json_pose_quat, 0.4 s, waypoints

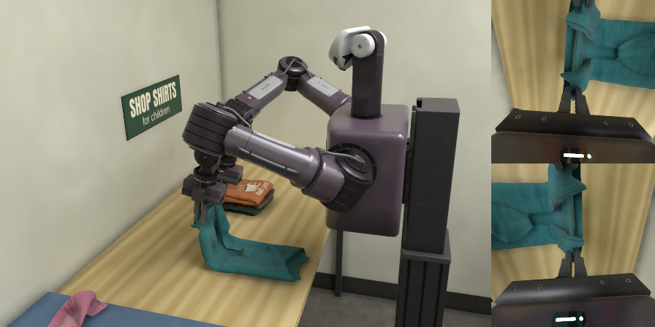R 490 -68 935, 20 0 -98, 98 2 20, 5. L 490 75 936, 20 0 -98, -98 -1 -20, 8. Base. Camera -51 1152 1539, 32 -88 -35, -94 -33 -4
{"right": {"position": [0.490, -0.068, 0.935], "rotation": [0.071, 0.696, 0.711, 0.073], "gripper": 0.005}, "left": {"position": [0.490, 0.075, 0.936], "rotation": [0.073, -0.706, 0.700, -0.072], "gripper": 0.008}, "base": [0.000, 0.000, 0.000]}

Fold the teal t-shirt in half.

{"right": {"position": [0.492, -0.067, 0.934], "gripper": 0.002}, "left": {"position": [0.492, 0.075, 0.935]}, "base": [-0.021, -0.001, 0.003]}
